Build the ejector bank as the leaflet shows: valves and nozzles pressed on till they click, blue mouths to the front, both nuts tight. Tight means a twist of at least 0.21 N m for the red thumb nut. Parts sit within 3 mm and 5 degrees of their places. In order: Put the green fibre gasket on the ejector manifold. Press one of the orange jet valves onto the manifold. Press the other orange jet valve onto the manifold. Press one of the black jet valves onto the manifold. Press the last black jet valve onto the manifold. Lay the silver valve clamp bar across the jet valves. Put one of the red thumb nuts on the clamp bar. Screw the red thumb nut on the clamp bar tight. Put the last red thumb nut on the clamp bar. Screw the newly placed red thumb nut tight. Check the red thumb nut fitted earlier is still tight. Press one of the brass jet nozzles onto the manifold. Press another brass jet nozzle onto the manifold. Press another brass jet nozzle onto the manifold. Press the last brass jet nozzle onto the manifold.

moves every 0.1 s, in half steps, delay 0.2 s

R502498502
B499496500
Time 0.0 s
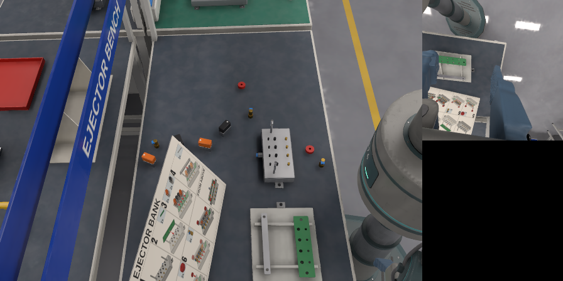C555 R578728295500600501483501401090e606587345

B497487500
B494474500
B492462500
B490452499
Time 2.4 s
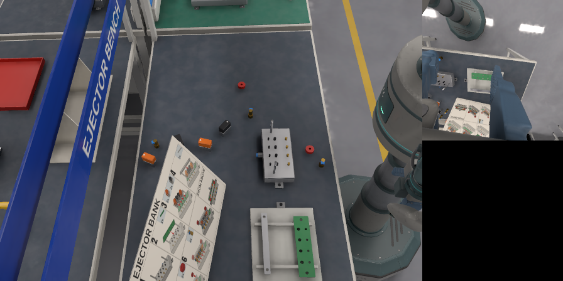C555 R601728350500600501482501402090e629587400

Re509520517
Re509520517
R504498501e508520513
Re506516509
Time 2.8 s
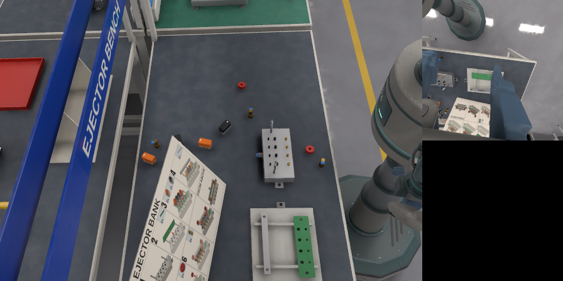C555 R601727350500600501482501402090e631590404

R502498502
hold
hold
hold
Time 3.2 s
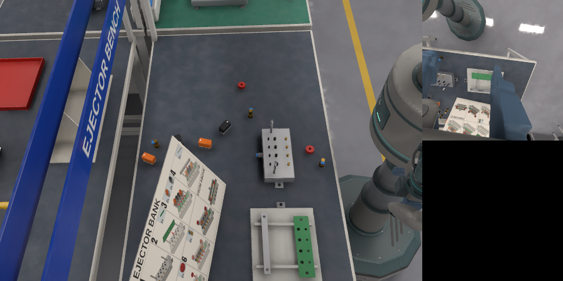C555 R601727350500600501482501402090e632592406

hold
R496506503498508500500
R483518505498520500468
R455544510496540501500
R426566511495560503500
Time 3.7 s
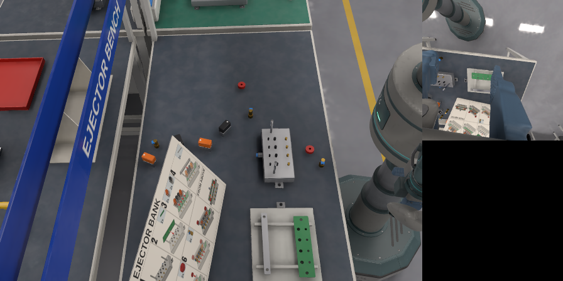C555 R600729350500600500478500402090e630593405

R402584513495568504500
R390592516496570505500
R385594520495572506500
R385594520496572507500
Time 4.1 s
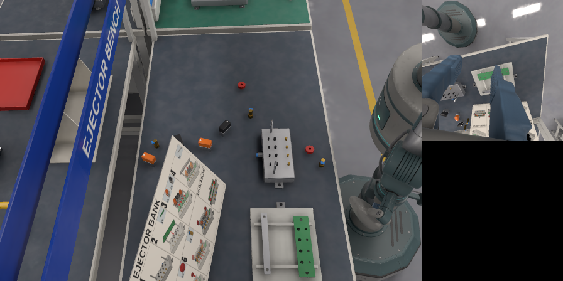C555 R582745353498600497438497421058e614604397

R393594519497570508500
R403594517497570510500
R425590511498566510500
R449584509498560508500
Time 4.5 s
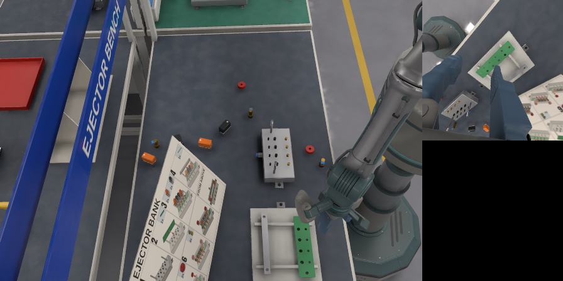C555 R558766356493600497407493464058e596622392

R473568505499540508500
R490550504500518506500
R498528500498506504500
R500512502
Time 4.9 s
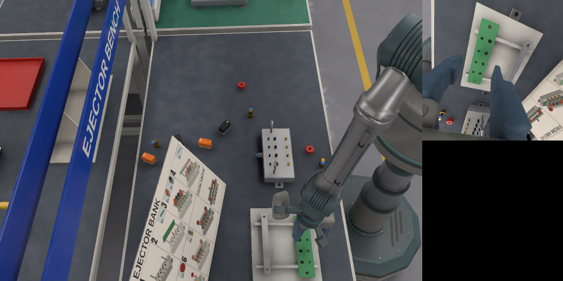C555 R548783358489599500401489500058e589636388

hold
R502498502500500500500
hold
hold
